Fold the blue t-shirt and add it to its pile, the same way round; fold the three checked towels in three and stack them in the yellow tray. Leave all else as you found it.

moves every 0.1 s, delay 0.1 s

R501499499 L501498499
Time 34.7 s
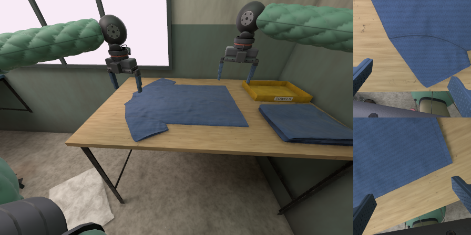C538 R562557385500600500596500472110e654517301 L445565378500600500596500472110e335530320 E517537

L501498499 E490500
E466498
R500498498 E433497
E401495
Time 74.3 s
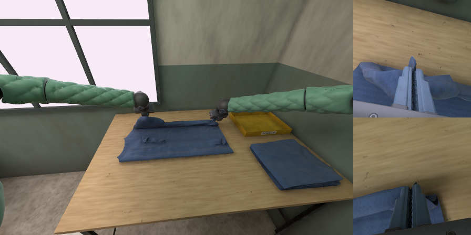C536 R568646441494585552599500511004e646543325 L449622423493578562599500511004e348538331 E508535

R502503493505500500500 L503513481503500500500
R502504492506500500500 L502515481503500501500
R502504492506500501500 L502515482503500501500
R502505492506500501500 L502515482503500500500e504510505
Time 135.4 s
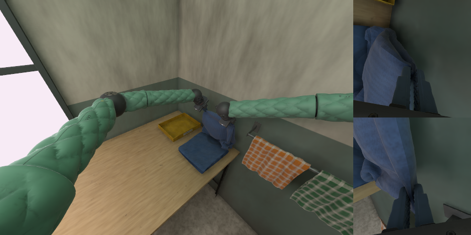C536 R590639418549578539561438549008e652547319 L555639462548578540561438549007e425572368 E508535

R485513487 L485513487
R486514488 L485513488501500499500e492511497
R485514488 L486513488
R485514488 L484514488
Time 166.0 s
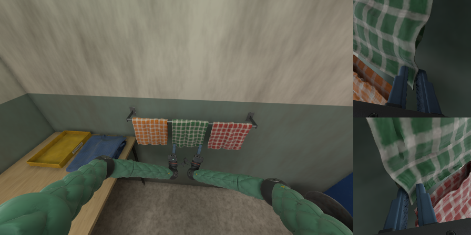C536 R545690420530441575496420440013e608648311 L494693424506440580504580560014e407643335 E508535

R500498499500500500493 L500498499500500500493
L501498499501500500495
R501498499500500500495
L501499499500500500500
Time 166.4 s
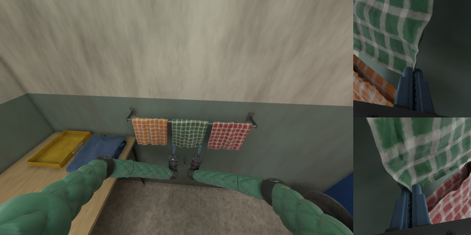C536 R545690420530441575496420440003e608648311 L495693424506439579504580560002e407643335 E508535

hold
L500498499
hold
hold
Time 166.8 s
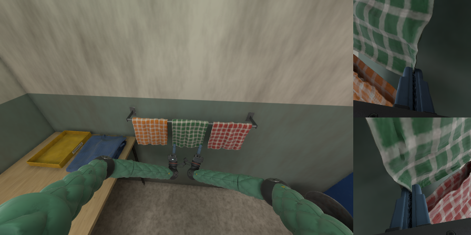C536 R546690420530442576496420440002e608648311 L494693424506440580504580560002e407643335 E508535

hold
hold
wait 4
R500498498 L500498498
hold
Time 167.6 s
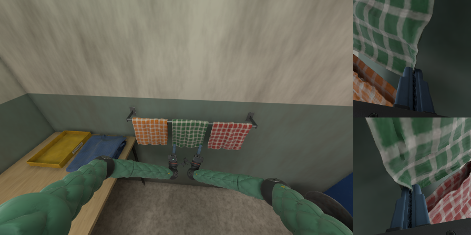C536 R546690420530442576496420440002e608648311 L494693424506440580504580560002e407643335 E508535

hold
R500498499
hold
R500498498 L501498498
R500498494 L500497494499500500500
R500498488498500500500 L499496488
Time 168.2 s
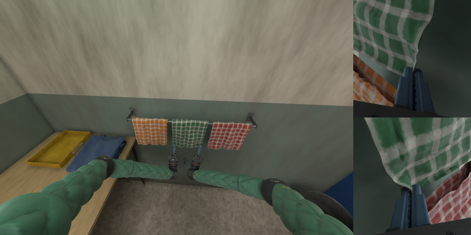C536 R545690419530442576496420440002e608648311 L495693424506440580504580560002e407643335 E508535

R499497479497500500500 L498495480497500500500e492499498
R498495470496500500500 L498493471496500500500e486497497
R498491462494499500500e523497489 L497488463494500500500e478496495
R498488458493499501500e527496487 L496484459493500501500e474495493
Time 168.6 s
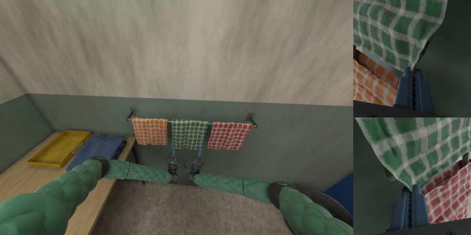C536 R545689409530446579496417445002e614648308 L494691414505445583504583555002e401641334 E508535

R498485459493500501500e525496487 L497481459493500501500e475494494
R498483462493500500500e523496487 L497480462494500501500e477493494
R499480465492500500500e523493488 L497477465493500501500e478492495
R499477467491500501500e522491489 L497475467492500501500e478490495
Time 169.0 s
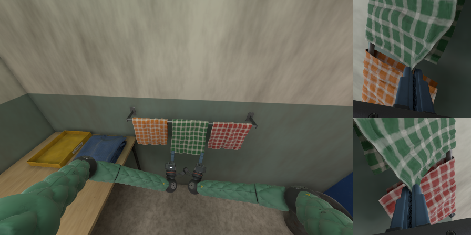C536 R544682393529456585497411455002e627645302 L492684398506454589503589546002e388638332 E508535

R499471468490500501500e523489491 L497470468491500500500e477488496
R499465470490500501500e523487492 L497465469490500500500e478486497
R499460472490500501500e522486494 L498461471490500501500e478484498
R500457477491500501500e519484496 L498459475490500501500e480483499
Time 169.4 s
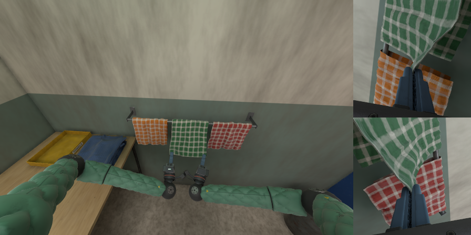C536 R544669380530470591498405470002e638640298 L491671385506468595502595532002e377632329 E508535

R500457484491500500500e516483499 L498458481491500501500e483482500
R501456490490500500500e514482502 L499456487490500501500e485481502
R501456494490500501500e512482504 L499456493490500501500e486479504
R502455498490501501500e510481506 L499456497489500500500e489478506
